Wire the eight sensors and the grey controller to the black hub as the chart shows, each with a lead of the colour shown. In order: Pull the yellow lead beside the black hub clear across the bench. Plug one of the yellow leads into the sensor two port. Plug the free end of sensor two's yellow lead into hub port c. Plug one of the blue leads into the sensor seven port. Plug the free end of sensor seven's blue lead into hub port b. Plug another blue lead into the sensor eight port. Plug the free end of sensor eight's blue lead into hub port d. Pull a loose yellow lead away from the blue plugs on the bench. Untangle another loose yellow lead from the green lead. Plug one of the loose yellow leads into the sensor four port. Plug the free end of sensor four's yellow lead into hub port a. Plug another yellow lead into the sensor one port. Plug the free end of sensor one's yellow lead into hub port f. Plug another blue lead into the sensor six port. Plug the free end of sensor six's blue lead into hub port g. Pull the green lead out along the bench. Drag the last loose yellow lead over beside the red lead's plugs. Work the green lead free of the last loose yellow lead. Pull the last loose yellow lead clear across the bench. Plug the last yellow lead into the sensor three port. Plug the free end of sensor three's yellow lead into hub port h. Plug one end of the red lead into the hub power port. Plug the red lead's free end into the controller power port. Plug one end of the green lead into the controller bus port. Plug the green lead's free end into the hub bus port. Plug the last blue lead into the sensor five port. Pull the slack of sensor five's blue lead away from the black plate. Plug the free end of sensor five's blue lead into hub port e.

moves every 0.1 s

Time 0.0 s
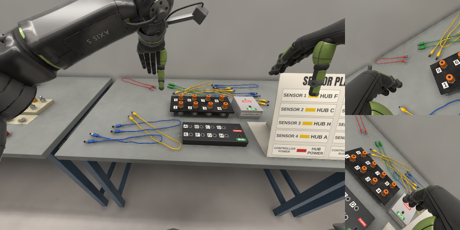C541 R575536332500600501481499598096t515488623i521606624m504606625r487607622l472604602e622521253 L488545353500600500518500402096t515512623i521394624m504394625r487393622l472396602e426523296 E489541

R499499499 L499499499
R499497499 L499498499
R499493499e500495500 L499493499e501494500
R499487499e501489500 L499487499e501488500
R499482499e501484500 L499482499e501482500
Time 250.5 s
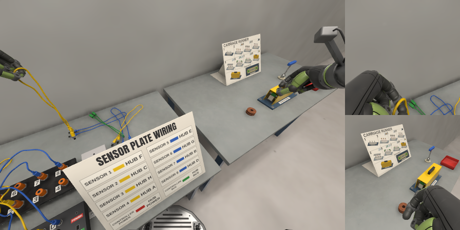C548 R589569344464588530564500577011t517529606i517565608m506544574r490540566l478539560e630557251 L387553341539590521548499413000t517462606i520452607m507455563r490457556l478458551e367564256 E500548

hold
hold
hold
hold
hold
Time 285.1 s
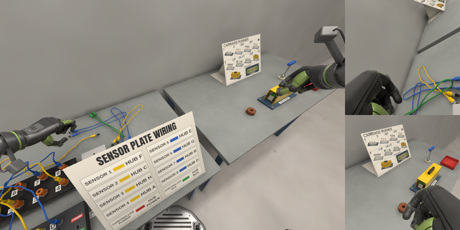C548 R589568344464588530564500577011t517529606i517565608m506544574r490540566l478539560e630557252 L398608325508594534456534417013t517473607i517433608m507457574r490460566l478461559e383600220 E500548

L496508514490490489500
L494509514491489489500
L492511513491489489500
L489513513490489489500
L486515512490489489500
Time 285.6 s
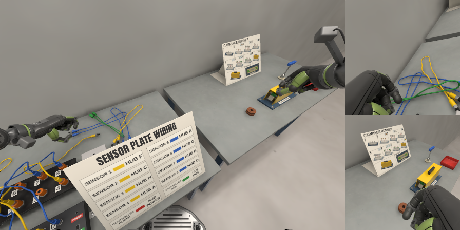C548 R589568344464588530564500577011t517529606i517565608m506544574r490540566l478539560e630557252 L394615332523595519481524405013t517473607i517433608m507457574r490460566l478461559e379598228 E500548

L483517512490489489500
L481520511490489489500
L480521511491489489500
L480523511491489490500
L483529510491490490500
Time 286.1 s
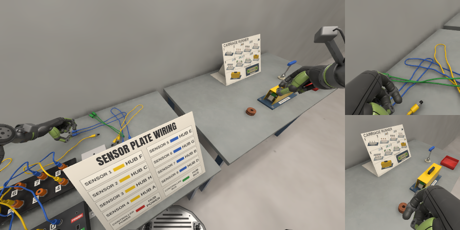C548 R589568344464588530564500577011t517529606i517565608m506544574r490540566l478539560e630557252 L384627338541591508504507400013t517473607i517433608m507457574r490460566l478461559e378597237 E500548

L487534509492491491500
L495532505495495495500
L502526501
L503514499
hold
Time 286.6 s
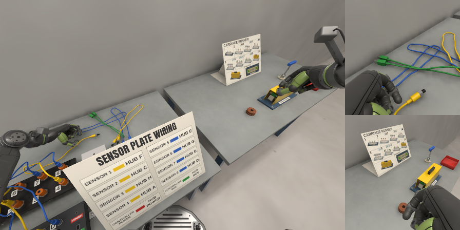C548 R589569344464588530564500577011t517529606i517565608m506544574r490540566l478539560e630557252 L383641340547588505510500401013t517473607i517433608m507457574r490460566l478461559e382601242 E500548

L500499499
L500499499500499500500
hold
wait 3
L500498499
L500497498
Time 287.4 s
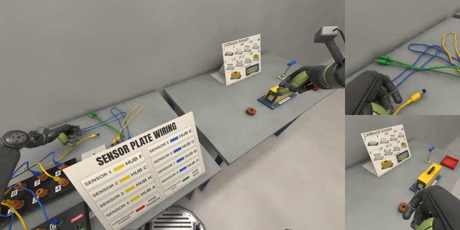C548 R589569344464588530564500577011t517529606i517565608m506544574r490540566l478539560e630557252 L383640340547588505511500401013t517473607i517433608m507457574r490460566l478461559e382601241 E500548

hold
L501499499
hold
hold
L500488499
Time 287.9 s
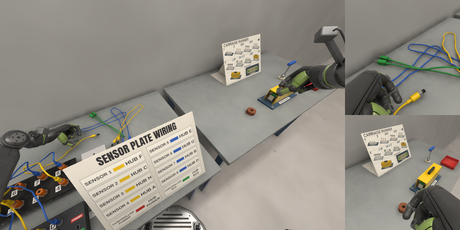C548 R589569344464588530564500577011t517529606i517565608m506544574r490540566l478539560e630557252 L383640340547588505511499401013t517473607i517433608m507457574r490460566l478461559e382601241 E500548

L500477499
L500475499
L500480499
L500487499
hold
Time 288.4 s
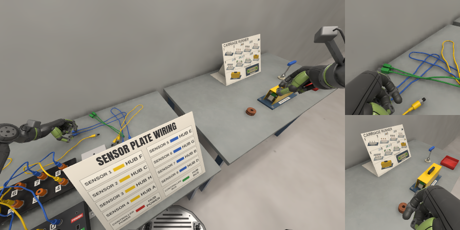C548 R589569344464588530564500577011t517529606i517565608m506544574r490540566l478539560e630557252 L383630340547588505511500401013t517473607i517433608m507457574r490460566l478461559e379598241 E500548

hold
hold
L501505504500496500500
L501512510501491500500
L501517513501487500500
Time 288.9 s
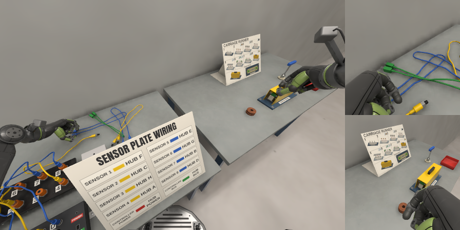C548 R589569344464588530564500577011t517529606i517565608m506544574r490540566l478539560e630557252 L383634343546588509520500402013t517473607i517433608m507457574r490460566l478461559e380599241 E500548

L501518515500485500500
L502515513500487501500
L501511509501490501500
L501505504
L500501500500498500500
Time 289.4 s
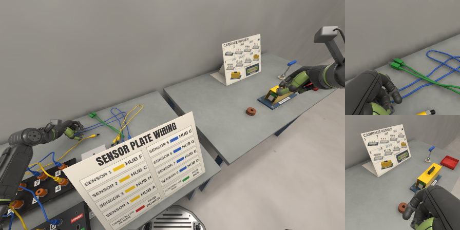C548 R589569344464588530564500577011t517529606i517565608m506544574r490540566l478539560e630557252 L384640349543588518537500407013t517473607i517433608m507457574r490460566l478461559e384604243 E500548

L500499499
hold
L501500499
L505506500
L510512502500501500500
L513516504
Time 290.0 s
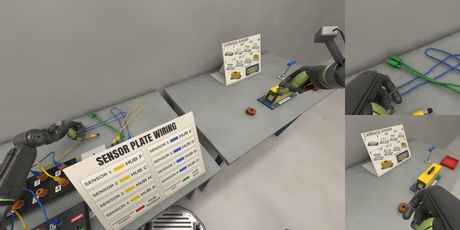C548 R589569344464588530564500577011t517529606i517565608m506544574r490540566l478539560e630557252 L386643349544588517537500407013t517473607i517433608m507457574r490460566l478461559e386606243 E500548

L514518504500501500500
L511514502
L506508501
L502503500
hold
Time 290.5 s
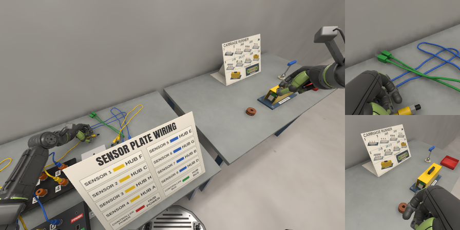C548 R589569344464588530564500577011t517529606i517565608m506544574r490540566l478539560e630557252 L391650351544588517536500407013t517473607i517433608m507457574r490460566l478461559e389609245 E500548

L500499499
hold
hold
hold
L500500499
L499502499501500500500
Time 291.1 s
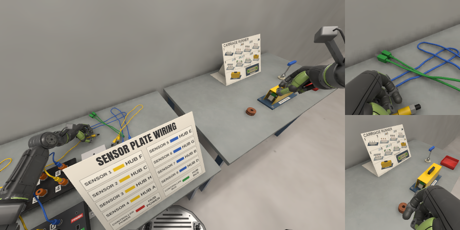C548 R589569344464588530564500577011t517529606i517565608m506544574r490540566l478539560e630557252 L391650351544588517536500407013t517473607i517433608m507457574r490460566l478461559e389609245 E500548

L499503499
L500504499
L500505499
L500505499
L500504499
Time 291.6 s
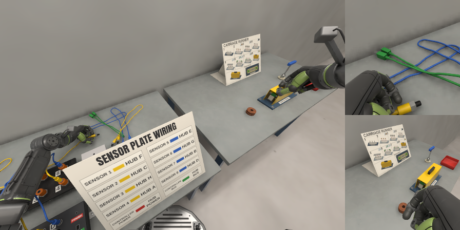C548 R589569344464588530564500577011t517529606i517565608m506544574r490540566l478539560e630557252 L390653351544588517536500407013t517473607i517433608m507457574r490460566l478461559e390610245 E500548

L500504499
L500504499
L500499499
hold
hold
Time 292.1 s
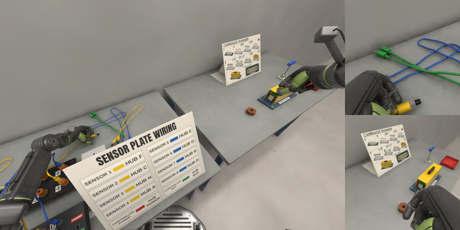C548 R589569344464588530564500577011t517529606i517565608m506544574r490540566l478539560e630557252 L390654351544588517536500407013t518473607i517433608m507457574r490460566l478461559e390610245 E500548

hold
hold
hold
hold
Lt500495500i500505500
hold
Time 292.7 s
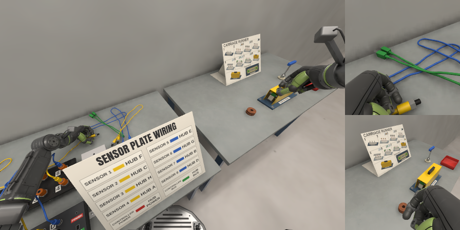C548 R589569344464588530564500577011t517529606i517565608m506544574r490540566l478539560e630557252 L390654351544588517536500407011t518472607i517434608m507457574r490460566l478461559e390610245 E500548

Li501505500
Li501505500
Lt500499500i501505500
Lt500498500i500505500
Li499500500
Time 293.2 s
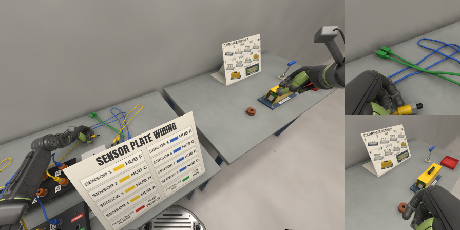C548 R589569344464588530564500577011t517529606i517565608m506544574r490540566l478539560e630557252 L390654351544588517536500407003t518468607i518441608m507457574r490460566l478461559e390610245 E500548

Lt500499499i500503499
L500500499t500496497i501505497m500500498r500500498l501500498
Lt500494497i501508497m500500497r500500497
L501500499i501507497m500500497l501499497
L501501499m500500497r500500497
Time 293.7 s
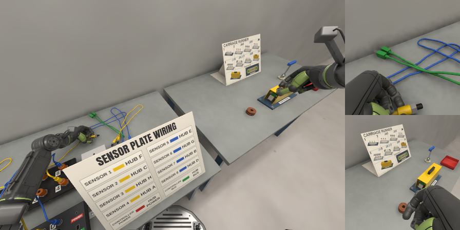C548 R589569344464588530564500577011t517529606i517565608m506544574r490540566l478539560e630557252 L390654351544588517536500407002t517467606i518443608m507457571r490460563l479460557e390610245 E500548

Lm500500497r500500497l500500498
Lm500500497r500500497l500500498
L500501499
Lm500500497r500500497l500499498
hold
Lm500500497r500499498l500499498
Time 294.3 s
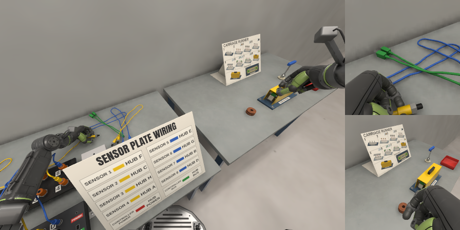C548 R589569344464588530564500577011t517529606i517565608m506544574r490540566l478539560e630557252 L390654351544588518536501407001t518466606i518443608m507457565r491460558l479459553e390610245 E500548

hold
hold
L500487499t501492497i502508496m500499499r499499499l500500499
L500472499t501487494i502512493r499498499
L499458500500499500500t502485492i503515491
L499451500500498500500t502484491
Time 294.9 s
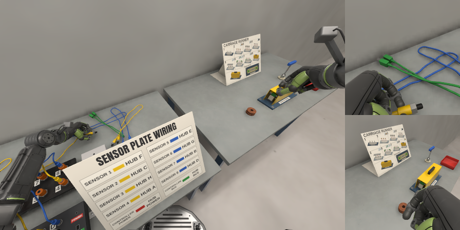C548 R589569344464588530564500577011t517529606i517565608m506544574r490540566l478539560e630557252 L390644351544588518537500407001t517466606i519443608m507456563r490458556l478459551e387607244 E500548

L500448500500497501500
L499448501499495501500r500499499
L498449502499493500500m500499499
L498448502499491500500
L498449502499489501500
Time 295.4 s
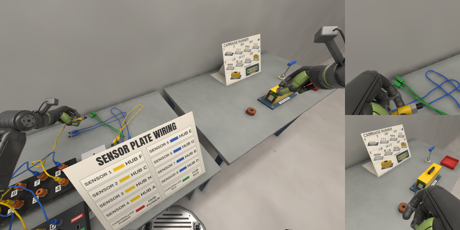C548 R589569344464588530564500577011t517529606i517565608m506544574r490540566l478539560e630557252 L390616352540589521547500412002t517466606i519443608m507455563r490457556l478459551e380599248 E500548

L497451502499488501500
L497460503498486501500
L497471503498484502500
L496484503498483502500
L496494503498483502500
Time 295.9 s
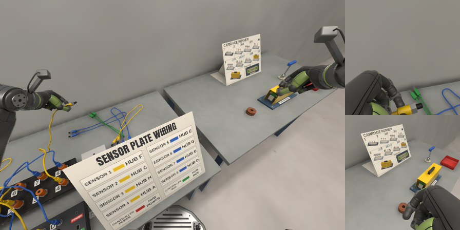C548 R589569344464588530564500577011t517529606i517565608m506544574r490540566l478539560e630557252 L387598354531591529570499429002t517466606i519443608m507455562r490457556l478459551e378592257 E500548

L497498504498483502500
L496499504498483502500
L496499504498483501500
L496499503498483501500
L497499503498483502500
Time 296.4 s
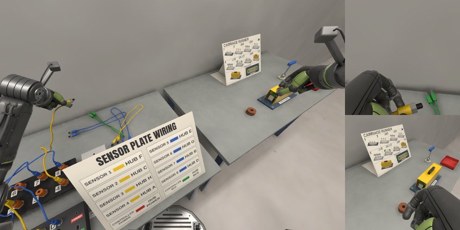C548 R589569344464588530564500577011t517529606i517565608m506544574r490540566l478539560e630557251 L385598357518593533589498455002t517466606i519443608m507455562r490457556l478459551e381592265 E500548

L497499504498483502500
L497499503498486502500
L498499502499491501500
L499499500500495501500
hold
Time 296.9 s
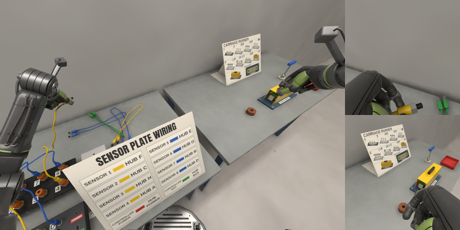C548 R589569344464588530564500577011t517529606i517565608m506544574r490540566l478539560e630557251 L383598359509594534597500476002t517466606i519443608m507455562r490457556l478459551e385592272 E500548

L500498499500500500500
hold
hold
B494502500
B483505501
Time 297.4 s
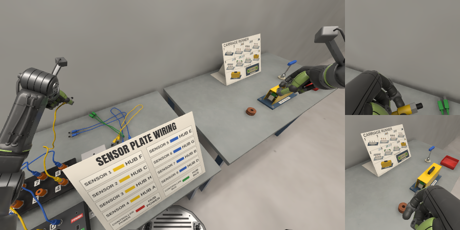C548 R589569344464588530564500577011t517529606i517565608m506544574r490540566l478539560e630557250 L383598358508594533597500476002t517466606i519443608m507455562r490457556l478459551e385592272 E500548

B470508501
B460511501
B451514501
L498499497 B444516502
B440517502
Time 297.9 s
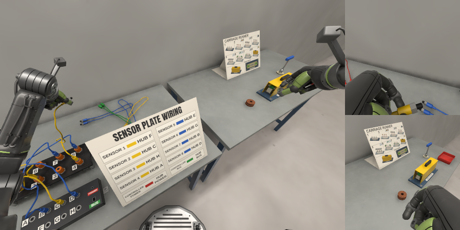C548 R589568343464588530564500577011t517529606i517565608m506544574r490540566l478539560e630556250 L383597358508594534597500476002t517466606i519443608m507455562r490457556l478459551e385592272 E500548

B439517502
B440517502
B444516502
B450514502
B458512501
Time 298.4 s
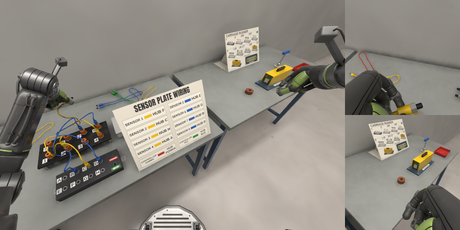C548 R589568344464588530564500577011t517529606i517565608m506544574r490540566l478539560e631557253 L383597359509594534597500476002t517466606i519443608m507455562r490457556l478459551e386592274 E500548

B468509501
B479506501
B491503500
hold
hold
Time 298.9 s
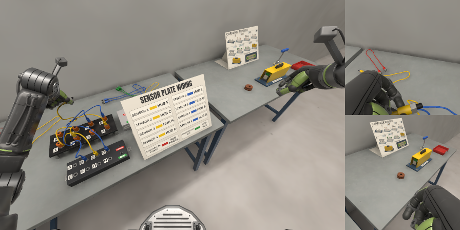C548 R589568344464588530564500577011t517529606i517565608m506544574r490540566l478539560e631557253 L383598359509594534597500476002t517466606i519443608m507455562r490457556l478459551e386592274 E500548

hold
hold
hold
hold
hold
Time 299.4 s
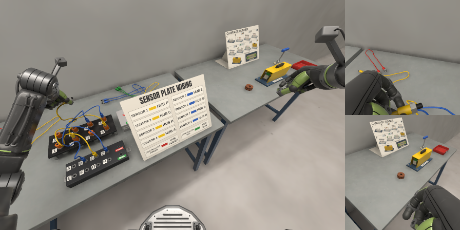C548 R589568344464588530564500577011t517529606i517565608m506544574r490540566l478539560e630557251 L383597359509594534597500476002t517466606i519443608m507455562r490457556l478459551e385592273 E500548

hold
hold
hold
L496498502499505500500
L492499506497510500500
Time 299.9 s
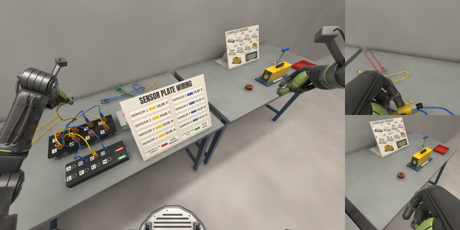C548 R589569344464588530564500577011t517529606i517565608m506544574r490540566l478539560e630557251 L383598359509594532596500473002t517466606i519443608m507455562r490457556l478459551e385592273 E500548

L490499510495513500500
L489499513494516500500
L488498514495517500500
L488498513495517500500
L488499513495518500500
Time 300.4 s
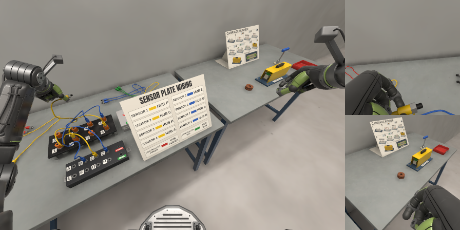C548 R589569344464588530564500577011t517529606i517565608m506544574r490540566l478539560e630557251 L377598366517597518584496446002t517466606i519443608m507455562r490457556l478459551e383586276 E500548

L488499513495518500500
L487499513496517501500
L488498514497517501500
L488499514497518501500t503484490i503514492l500499500
L488499514498518501500
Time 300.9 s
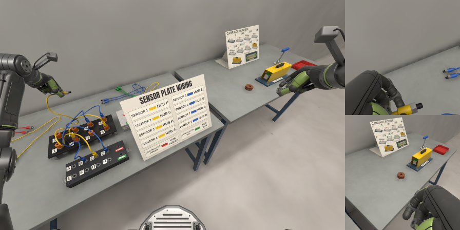C548 R589569344464588530564500577011t517529606i517565608m506544574r490540566l478539560e630557251 L370598374520598504562491422002t518466606i519443608m507455562r490457556l478458551e385579283 E500548

L488499514499518501500
L488498513500518501500
L489498512500518502500
L491499510500518502500
L493500504502517502500
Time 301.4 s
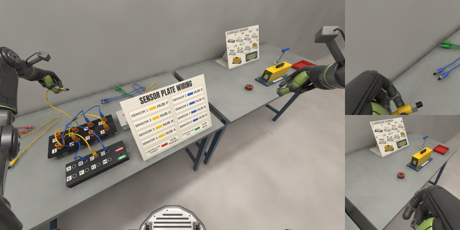C548 R589568344464588530564500577011t517529606i517565608m506544574r490540566l478539560e631557251 L364598381518598495532490406002t519466606i518443608m507455562r490457556l478458551e389569292 E500548

L496500499503517503500
L499501492504517504500
L503501486506517504500
L505503481506517505500
L507503478507516505500
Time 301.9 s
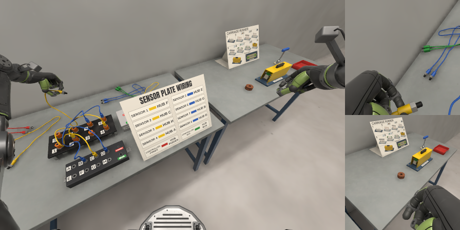C548 R589568344464588530564500577011t517529606i517565608m506544574r490540566l478539560e631556251 L364599377509600500500500400002t519466606i518443608m507455562r490457556l478458551e385573287 E500548

L509503477507516504500
L509503477507516504500
L509503477507516504500
L509503477507516504500
L509503476507516504500e489508472
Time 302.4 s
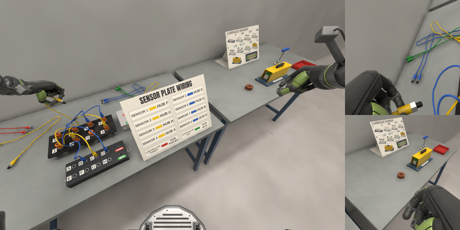C548 R589568344464588530564500577011t517529606i517565608m506544574r490540566l478539560e631557251 L368601365501599512470512405002t519466606i518443608m507455562r490457556l478458551e378583270 E500548

L509503476507516504500e490506472
L509504476507516504500
L509504477507516504500
L509504477507516504500
L509503476507515505500
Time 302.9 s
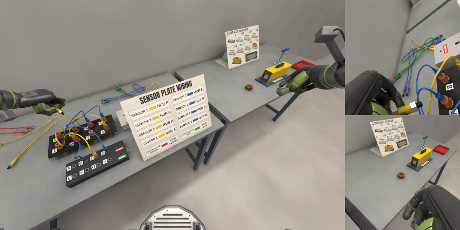C548 R589568344464588530564500577011t517529606i517565608m506544574r490540566l478539560e631557251 L373604353498596526442520421001t519466606i518443608m507455562r490457556l478458551e374586255 E500548

L509504475509514507500
L510504474510513509500
L511505474510511509500
L510504475511509510500
L510505475512508511500
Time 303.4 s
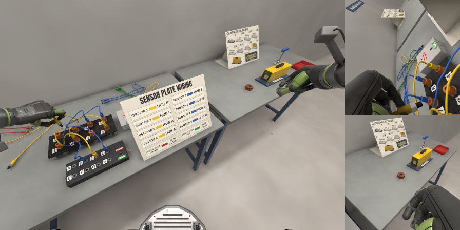C548 R589568344464588530564500577011t517529606i517565608m506544574r490540566l478539560e631557252 L378606341490588546422522441001t519466606i518443608m507455562r490457556l478458551e377595239 E500548

L510505475512507511500
L509505475512507511500
L509505475512507511500
L509505475512507511500
L509505476512507511500
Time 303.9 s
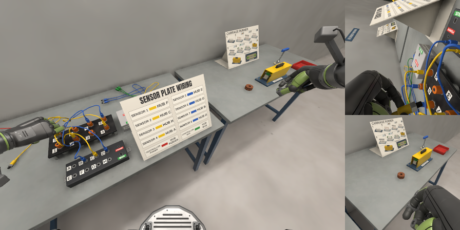C548 R589568344464588530564500577011t517529606i517565608m506544574r490540566l478539560e630557252 L382608328480571567411516456001t519466606i518443608m507455562r490457556l478458551e388606223 E500548

L509505476512507511500
L509506476512507511500t500484491
L509508476512507511500
L508512477512507511500
L507523480510506509500
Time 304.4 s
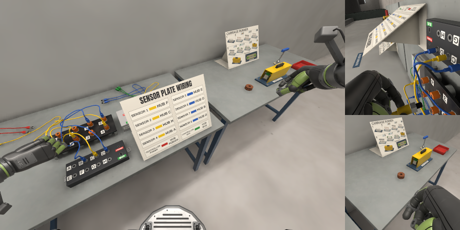C548 R589568344464588530564500577011t517529606i517565608m506544574r490540566l478539560e630557252 L387612315477549584404505471001t518465606i518443608m507455562r490457556l478458551e404614208 E500548

L505534484508505507500
L503534491505503504500
L501527498
L500515501
Li503515491
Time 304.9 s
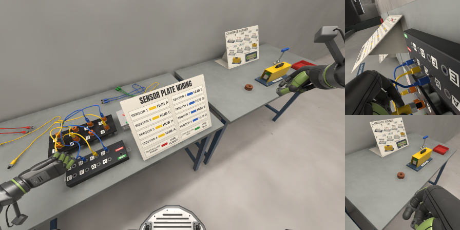C548 R589568344464588530564500577011t517529606i517565608m506544574r490540566l478539560e630557252 L388627311477540589403500475001t518465606i518443608m507455562r490457556l478458551e415618205 E500548

hold
hold
hold
L499500500
hold
L499500500
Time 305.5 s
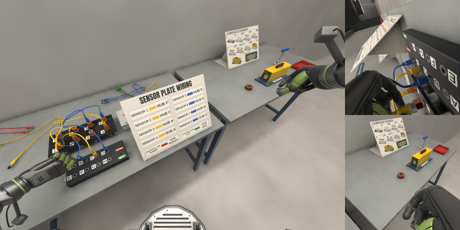C548 R589568344464588530564500577011t517529606i517565608m506544574r490540566l478539560e630557252 L388627311477541589403500475001t517466606i519443608m507455562r490457556l478458551e415618205 E500548

hold
hold
L500513499
L500524498
L500522498
L500514499
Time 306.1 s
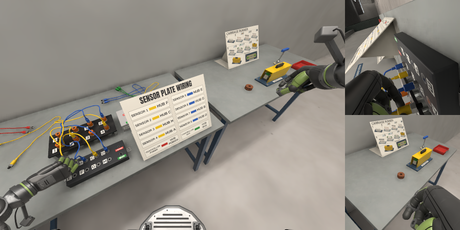C548 R589568344464588530564500577011t517529606i517565608m506544574r490540566l478539560e630557252 L388635311477540589403500475001t517466606i519443608m507455562r490457556l478458551e418619205 E500548

L500506499
hold
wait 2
L500501500
L500502500
L500503500
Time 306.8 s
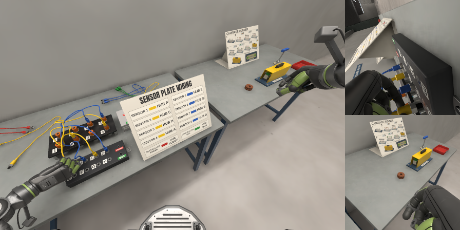C548 R589568344464588530564500577011t517529606i517565608m506544574r490540566l478539560e630557252 L388637311477540589403500475001t517466606i519443608m507455562r490457556l478458551e419619205 E500548

L500504500
L500504500
L499504499
L499504499
hold
